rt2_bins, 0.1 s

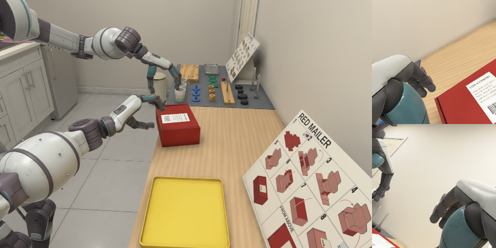R 614 97 1031, 64 58 -51, 37 35 86, 50, tips 21 23 153, 30 93 155, 6 93 154. L 608 372 1034, 15 2 -99, -96 -23 -15, 89, tips 21 -3 154, 30 -113 155, 6 -112 155. Base. Camera 796 -753 1460, -7 88 -47, 100 9 3

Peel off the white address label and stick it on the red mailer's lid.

0 128 128 128 128 128 128 148 128 128 128 128 128 128 128 128 128 124 134 130 129 125 127 65 128 128 128 128 128 128 128 128 128 128 128 128
